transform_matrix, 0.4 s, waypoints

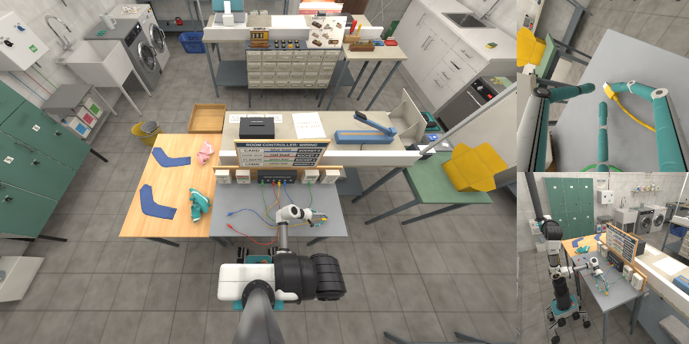R 335 -428 888, 2 -84 -55, -1 55 -84, 31, tips 0 -22 200, 19 11 200, -19 11 200. Base. Head 0 60. Camera 39 -5 2019, 50 0 -87, 0 -100 0
matrix: -1.000 -0.010 0.023 0.335 -0.025 0.548 -0.836 -0.428 -0.004 -0.837 -0.548 0.888; gripper: 0.031; thumb: 0.000 -0.022 0.200; index: 0.019 0.011 0.200; middle: -0.019 0.011 0.200
base: 0.000 0.000 0.000
head: -0.002 1.051

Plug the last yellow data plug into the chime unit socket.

matrix: -0.999 0.024 -0.034 0.334 0.042 0.549 -0.835 -0.439 -0.001 -0.835 -0.550 0.862; gripper: 0.030; thumb: 0.000 -0.021 0.200
